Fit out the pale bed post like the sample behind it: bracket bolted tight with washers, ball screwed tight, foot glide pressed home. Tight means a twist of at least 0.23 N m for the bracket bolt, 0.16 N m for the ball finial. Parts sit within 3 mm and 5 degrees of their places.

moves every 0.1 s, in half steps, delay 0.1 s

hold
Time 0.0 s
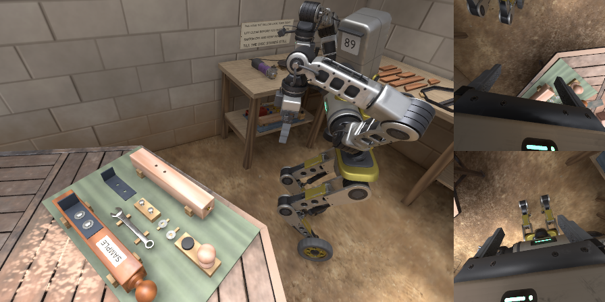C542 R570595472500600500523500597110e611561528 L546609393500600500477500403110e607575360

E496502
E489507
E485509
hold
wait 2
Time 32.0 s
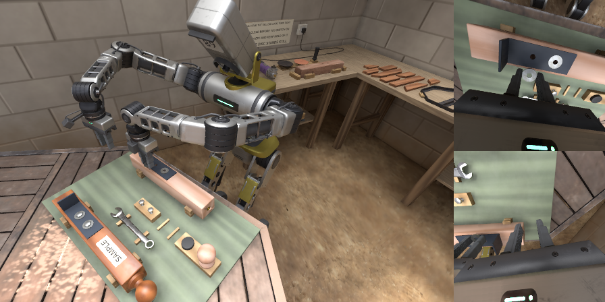C542 R392644410500600500412500548030e396585482 L430654396500600500578500437029e496595367

L513510516
L523516525
L523518525
L515518519500498500500
L508516509
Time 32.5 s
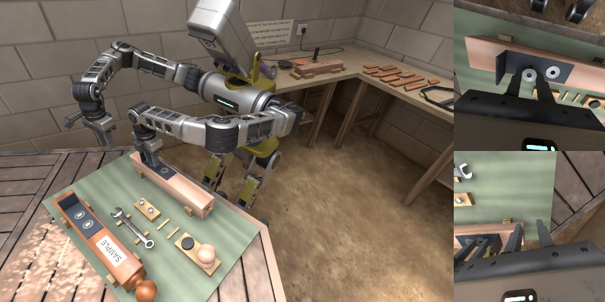C542 R392644410500600500412500548030e396585482 L434657401500600500578500437029e497595366

L503514503500500500510
L501508502500500500507
hold
L500500500
hold
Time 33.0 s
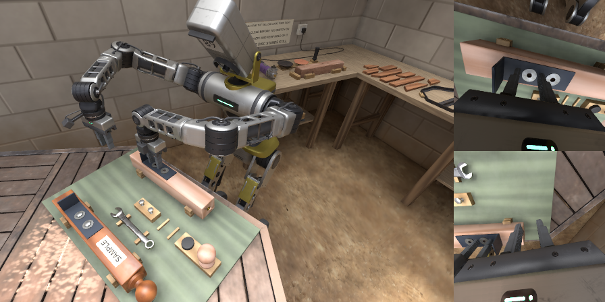C542 R392644410500600500412500548030e396585482 L435660402500600500578500438036e497597366

hold
L502470499500498500500
L507442489500490500538
L524448460500460500500e536462474
L545472431500430500500e558468454
L555488415500414500500e570474446
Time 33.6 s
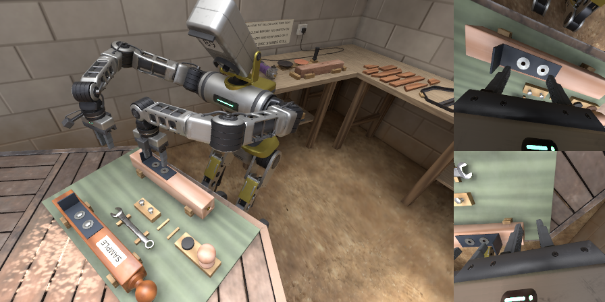C542 R391644410500600500412500548030e396585482 L439651396500600500590500456074e501591363

R505500496500498500500 L556494414500410500500
R521502478500494500500 L556496414500410500500
R539506456500490500500 L558498412502408499500
R554508439500486500500e511486440 L557500411502408499500
R564510433500484500500e516486428 L555498412500410500500
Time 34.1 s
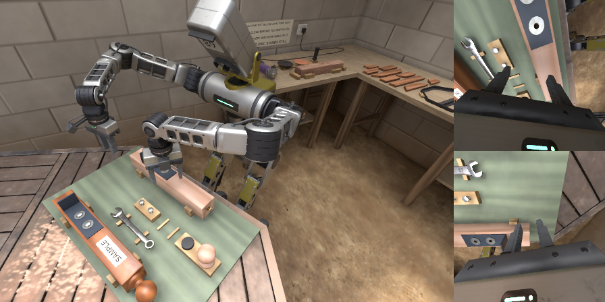C542 R397645403500600500410500543030e397585477 L455649372500600500592500540074e521586350

R566510429500484500500e518492424 L555498412500410500500
R566510429500484500500e523496423 L558498412500410500500
R568510428500482500500 L558498412499410498500
R568512428500482500500 L556498414499410498500
R566510429499482498500 L555496412500410500500
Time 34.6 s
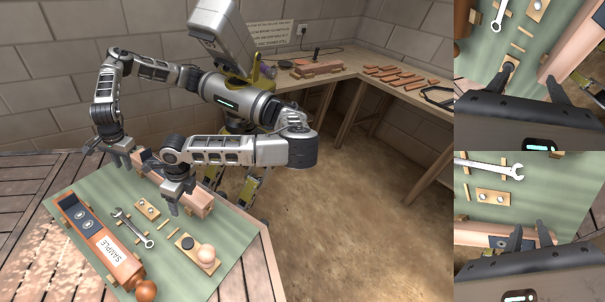C542 R416648383500600501404500528030e403583456 L471649348500600500529500596074e541585344

R566512429499484498500 L555498412500410500500e552496497
R566514429500484500500 L555498412499410498500
R563524431498484501500e550514429 L553498416499414498500
R550548447498488501500 L545498431500428500500
R536568466 L531498452500448500500
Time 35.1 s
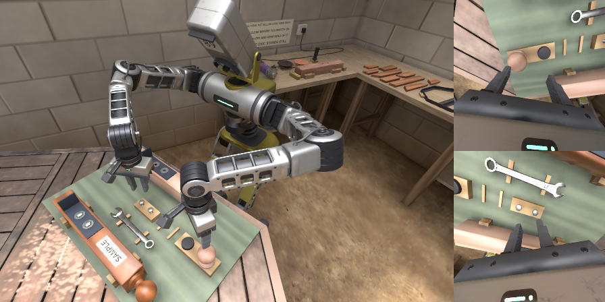C542 R434653364500600501401500513030e415587434 L486648324500600500448500585074e554585342

R521568481499498498500 L516500475499474498500
R510552490
R505526496
L500500503500500500500
hold
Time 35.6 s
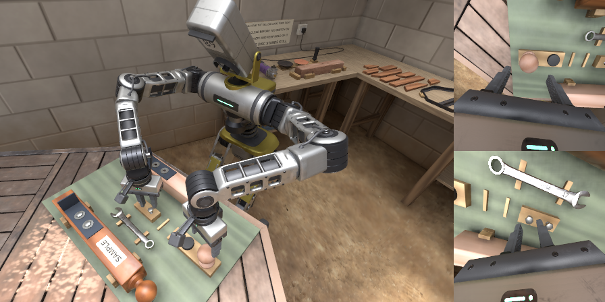C542 R438667360500600500401500511030e419595427 L489648319500600500434500575074e557586342

L500500500
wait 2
R499516498500504500500
R499530498500506500500
R499530498500504500500
R500522500
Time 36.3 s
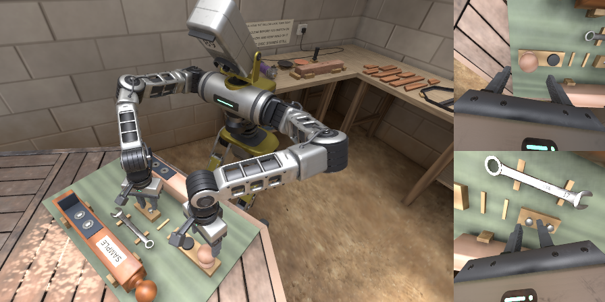C542 R438670360500600500401500513030e419596427 L489648319500600500434500575074e557586342

R500514500
hold
hold
R502498499500500500470
hold
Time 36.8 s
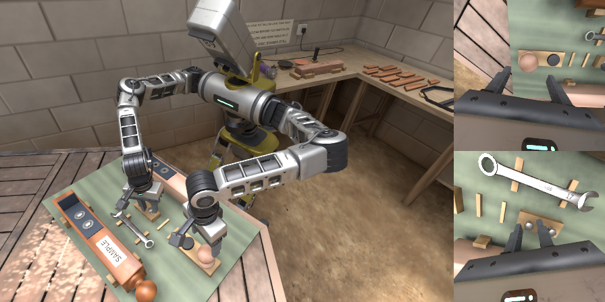C542 R438673360500600500401500514030e419598427 L489648319500600500434500575074e557586342

R500500500
hold
hold
hold
R500470500
R500438500
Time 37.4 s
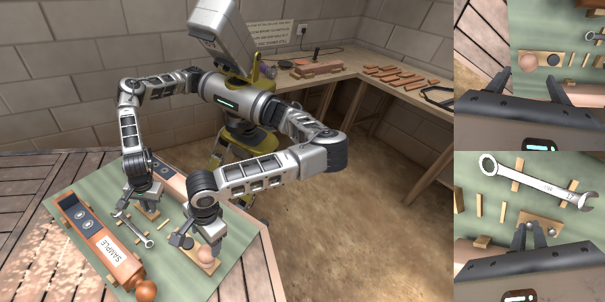C542 R438672360500600500401500514016e419598426 L489648319500600500434500575074e557586342

R501414504
R503408513e499446518
R509424544500494500500
R520452576500486500500
R522476595500484500500
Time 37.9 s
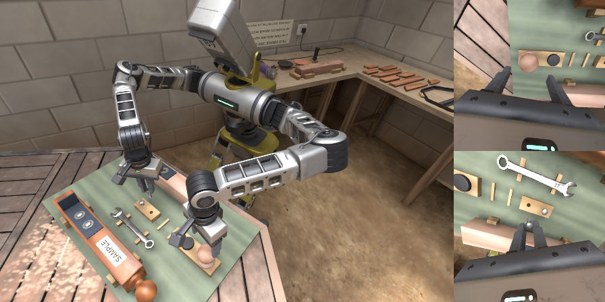C542 R440651367500600499401500511016e417586432 L489648319500600500434500575074e557586342

R523492599503484500500
R521498583503486500500e473480553
R516498562502488499500e483484539
R509500534
hold
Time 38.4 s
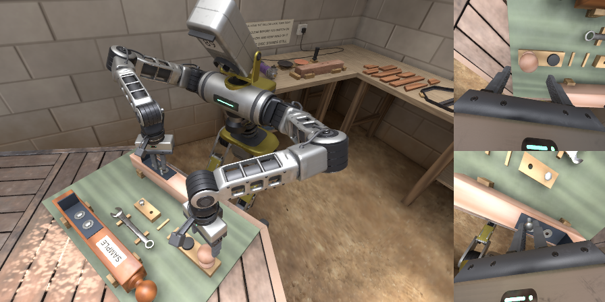C542 R445649388500600500400500498016e408579448 L489648319500600500434500575074e557586342

R500502500500500500500
hold
R500500503
R499502521
R499504537
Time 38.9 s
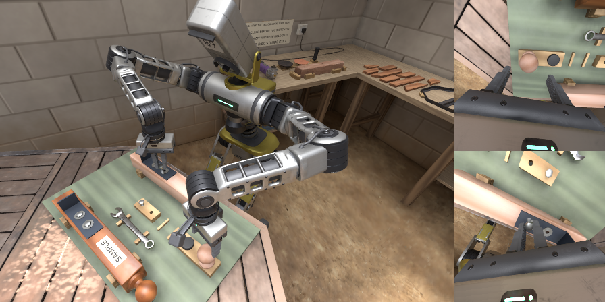C542 R445649389500600500400500498016e408579449 L489648319500600500434500575074e557586342

R498506530
R498510514
R501514504
R501514502
R500514500
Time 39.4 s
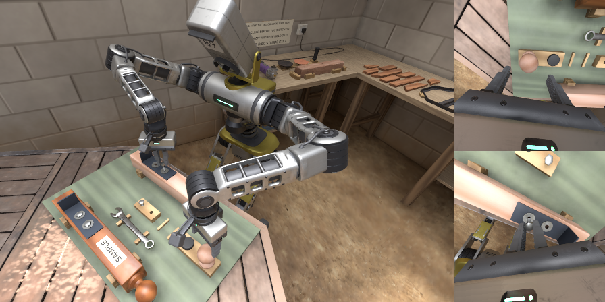C542 R445652395500600500400500498016e405580453 L489648319500600500434500575074e557586342

R499514498
hold
R500502500
hold
hold
R500508500
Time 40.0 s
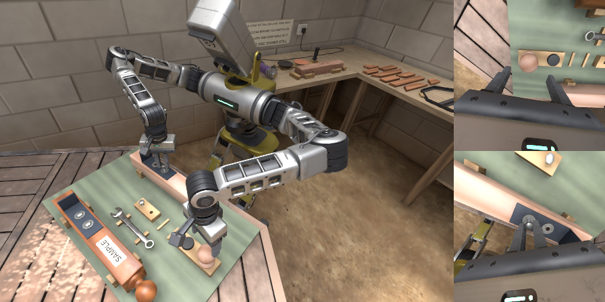C542 R445654395500600500400500498016e405581452 L489648319500600500434500575074e557586342

R500516500
R500518500
R500516500500508500500
R500512500500548500500e506492498
R500504500500590500500e512480498
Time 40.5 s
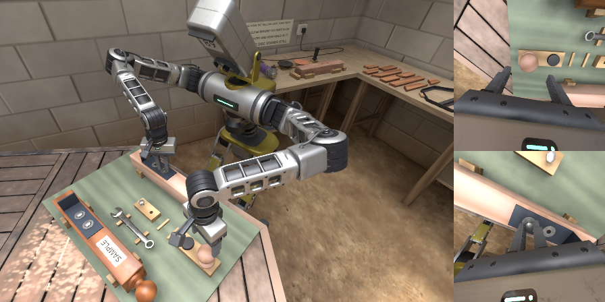C542 R445658394500600500400500500016e405582451 L489648319500600500434500575074e557586342

R500500500501608502500
R500500500500612500500
R500500500500612500500e513476497
R500500500501612502500
R500500500500612500500e519472498
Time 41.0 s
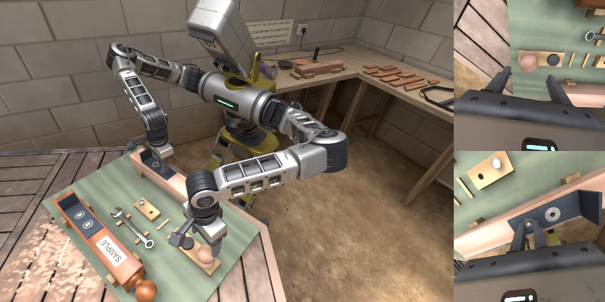C542 R445658394500600500443500582016e408577451 L489648319500600500434500575074e557586342

R498500501500612500500
R498500501500612500500
R498500501500614500500e522472495
R498500501500614500500
R498500501500612500500
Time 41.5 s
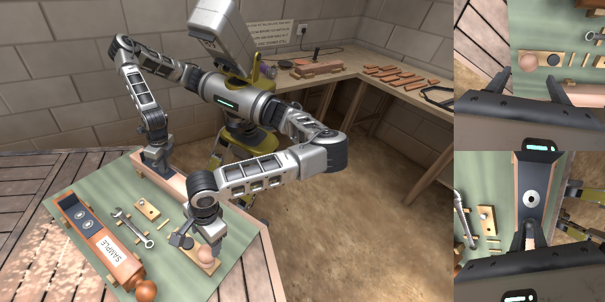C542 R445658394500600500545500589016e413570450 L489648319500600500434500575074e557586342

R498500501500612500500e513486500
R498500501500612500500e500500500
R498500501500612500500
R498500501500612500500e503498500
R498500501500614500500e494508502
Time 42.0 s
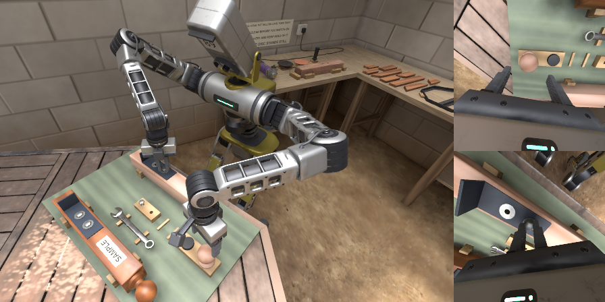C542 R445658394500600500600500503016e416566449 L489648319500600500434500575074e557586342

R500500500500614500500e496504501
R501500502500612500500e500500500
R500500500500612500500e500500500
R500500500500612500500e502498499
R500500500500612500500e500500500
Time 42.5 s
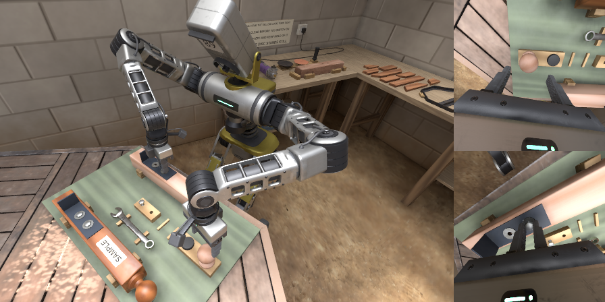C542 R445658394500600500550500414016e416567449 L489648319500600500434500575074e557586342

R500500500500612500500
R500500500500606500500
R500500500500566500500
R500500500500522500500
hold
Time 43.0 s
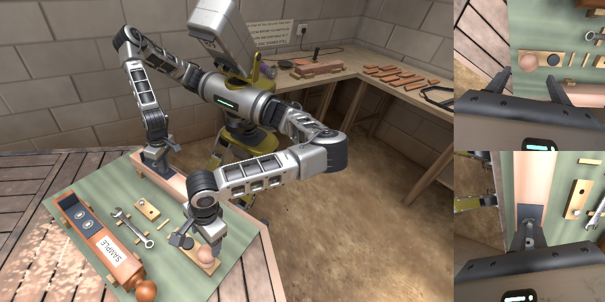C542 R445658394500600500462500408016e419563449 L489648319500600500434500575074e557586342

R500500500500500500500
R500500500500500500510
hold
hold
hold
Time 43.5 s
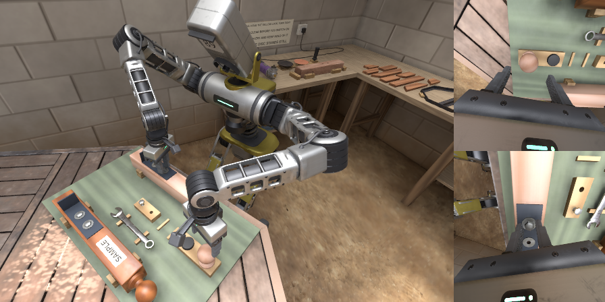C542 R445658394500600500460500408026e419563449 L489648319500600500434500575074e557586342

R500500500500492500500
R500500500500452500500
R500500500500410500500
R500500500500390500500
R500500500499386498500
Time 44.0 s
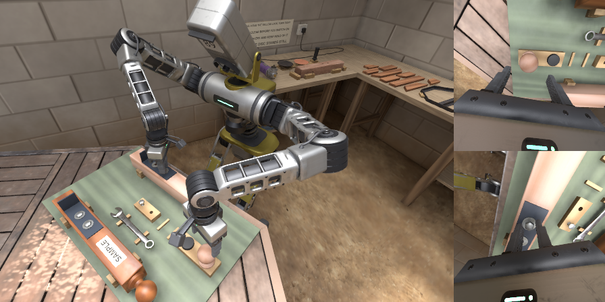C542 R445658394500600500506500400026e416566449 L489648319500600500434500575074e557586342

R500500500500384500500
R500500500500386500500
R500500500500386500500e483524501
R500500500500386500500
R500500500500386500500
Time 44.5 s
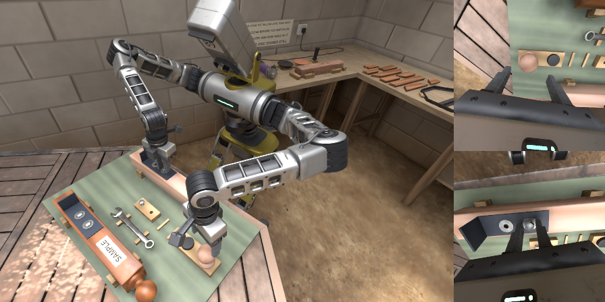C542 R445658394500600500591500459026e409575450 L489648319500600500434500575074e557586342

R500502500500386500500
R500500500500386500500e488520502
R500500500500384500500
R500500500500384500500
R500500500500386500500e491518502
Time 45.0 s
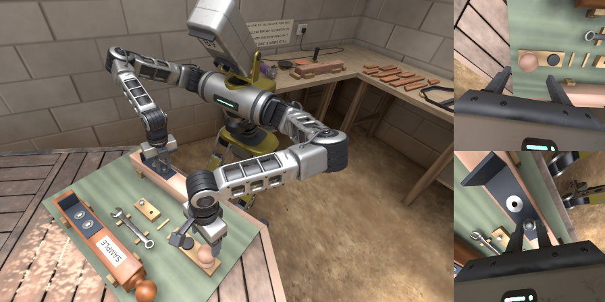C542 R445658394500600500578500562026e406581451 L489648319500600500434500575074e557586342

R500500500500386500500
R500500500500386500500
R500500500500386500500e496516498
R500500500500386500500
R501500502500386500500
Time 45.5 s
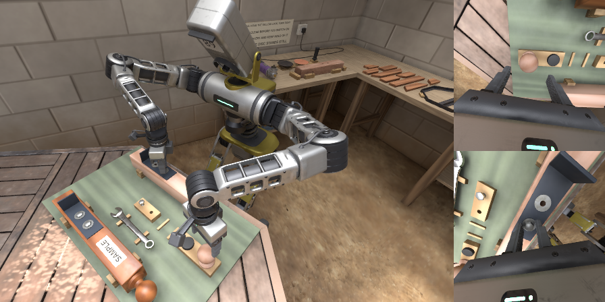C542 R445658394500600500481500598026e403586451 L489648319500600500434500575074e557586342

R500500500500386500500e494512502
R500500500500384500500
R500500500501384502500 L500500500
R500502500500386500500e497512500
R500500500500394500500
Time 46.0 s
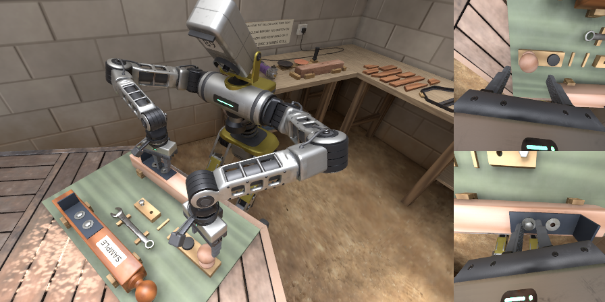C542 R445658395500600500404500529026e402591451 L489648319500600500434500575074e557586342

R500500500500434500500
R500500500500476500500
hold
hold
R500500500500502500474
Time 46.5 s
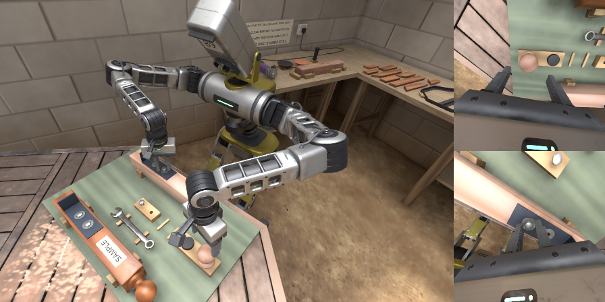C542 R445658395500600500401500488026e401592451 L489648319500600500434500575074e557586342

hold
hold
hold
R500500500500508500500
R500500500500548500500
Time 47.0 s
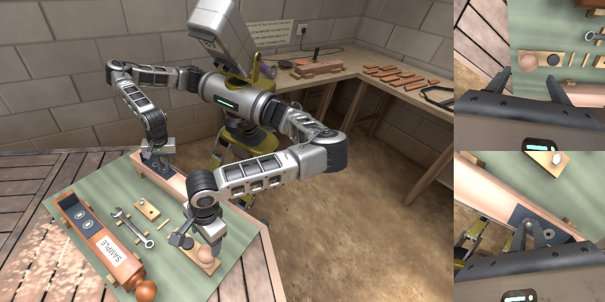C542 R445658395500600500401500490016e401592451 L489648319500600500434500575074e557586342

R500500500500592500500
R500500500500612500500e506482498
R500500500500614500500
R498500501500614500500
R498500501500616500500e506484501
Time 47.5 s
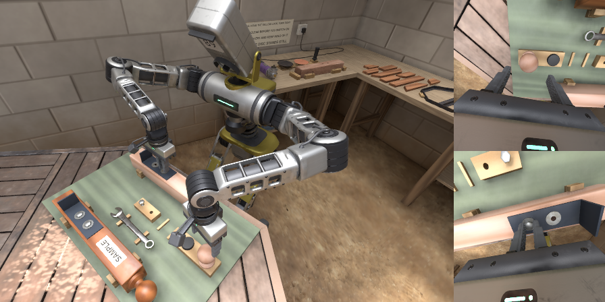C542 R445658395500600500430500571016e402589451 L489648319500600500434500575074e557586342

R498500501500616500500
R498500501500616500500
R498500501500616500500e507482499
R498500501500616500500
R498500501500616500500e508478501
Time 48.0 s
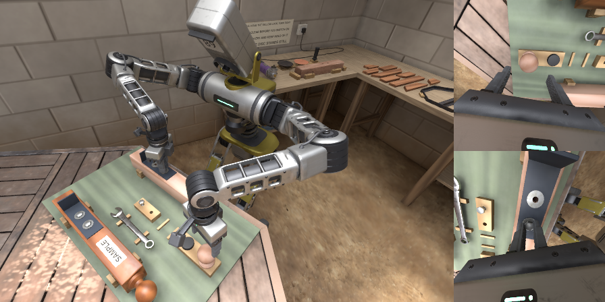C542 R445658394500600500532500595016e404585451 L489648319500600500434500575074e557586342

R498500501500616500500
R498500501500616500500
R498500504500616500500e511476501
R500500503500614500500
R500500503500614500500
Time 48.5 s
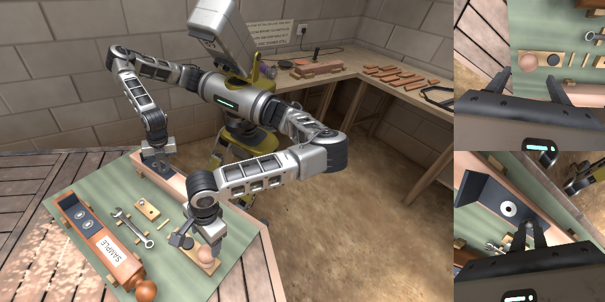C542 R445659394500600500599500515016e406580451 L489648319500600500434500575074e557586342

R500500503500616500500e516472500
R500500503502616499500
R500500503502616499500
R500500503500616500500
R500500503500614500500e525468496
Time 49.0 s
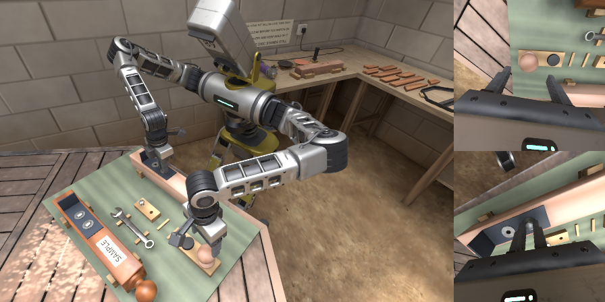C542 R445659394500600500558500419016e410573450 L489648319500600500434500575074e557586342

R501500502500614500500
R501500502500616500500
R501500502500608500500
R501500502500566500500
R501500502500524500500
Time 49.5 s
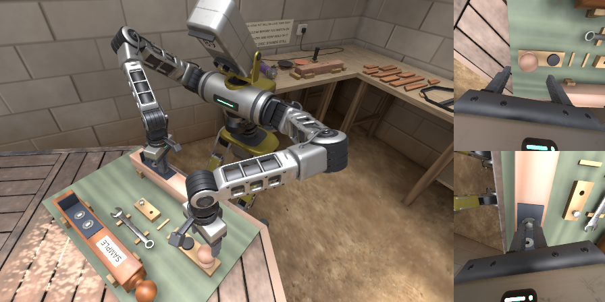C542 R445659394500600500461500408016e417565449 L489648319500600500434500575074e557586342

hold
hold
R500500500500498500510
hold
hold
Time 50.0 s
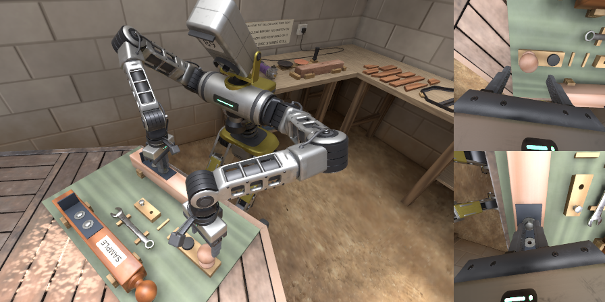C542 R445659395500600500457500410025e418564449 L489648319500600500434500575074e557586342

R500500500
R500500500500492500500
R500500500500452500500
R500500500500408500500
R500500500500390500500
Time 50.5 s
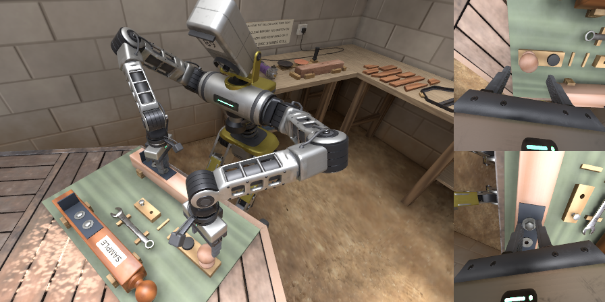C542 R445659395500600500481500402026e417566449 L489648319500600500434500575074e557586342

R500500500500386500500
R500500500500386500500e480526503
R500500500500386500500
R500500500500386500500
R500502500500386500500
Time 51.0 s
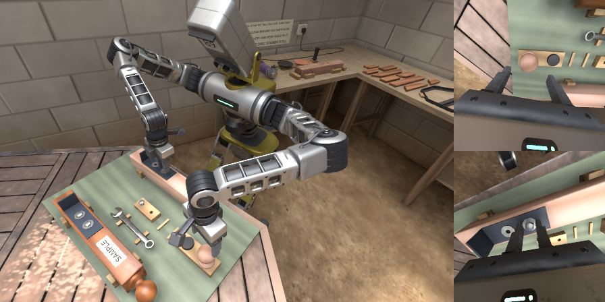C542 R445659395500600500578500437026e410573450 L489648319500600500434500575074e557586342

R500502500500386500500e487520503
R500500500500384500500
R500498500500384500500
R498500501500386500500
R500500500500386500500e491518502
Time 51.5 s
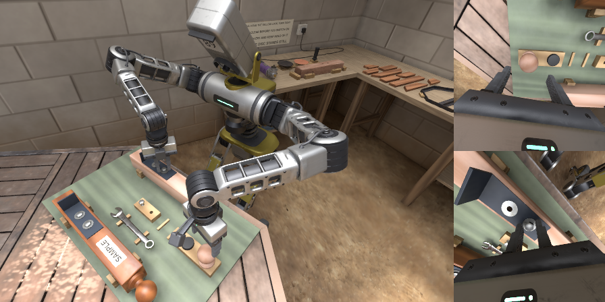C542 R445659395500600500591500541026e406580451 L489648319500600500434500575074e557586342

R500500500500386500500
R500500500500386500500
R500500500500386500500e493516501
R500502500500386500500
R500500500500386500500
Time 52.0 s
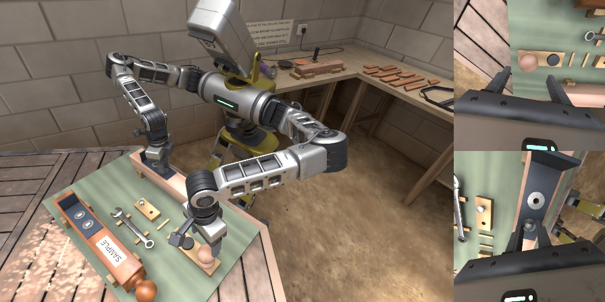C542 R445659395500600500507500600026e404586451 L489648319500600500434500575074e557586342

R500500500500384500500e496514498
R500500500500384500500
R500500500500386500500
R500500500500386500500e497512500
R500500500500386500500
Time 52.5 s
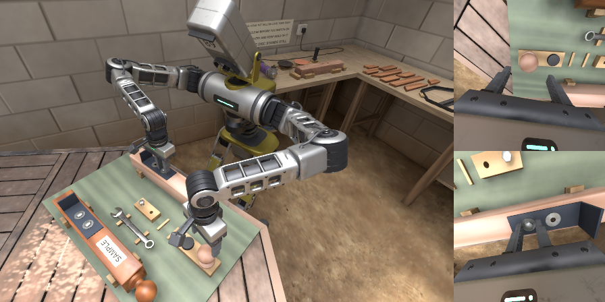C542 R445659395500600500414500552026e402590451 L489648319500600500434500575074e557586342

R500500500500394500500
R500500500500434500500
R500500500500476500500
hold
hold
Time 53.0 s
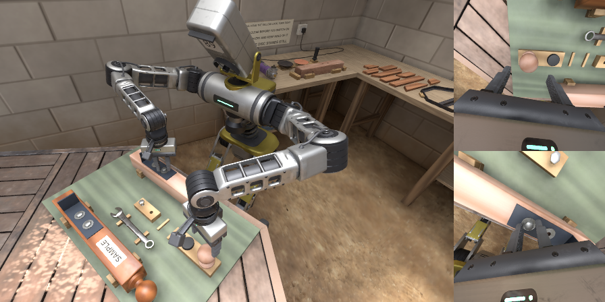C542 R445659395500600500400500492026e401593451 L489648319500600500434500575074e557586342

R500500500500502500474
hold
hold
hold
R500500500500508500500
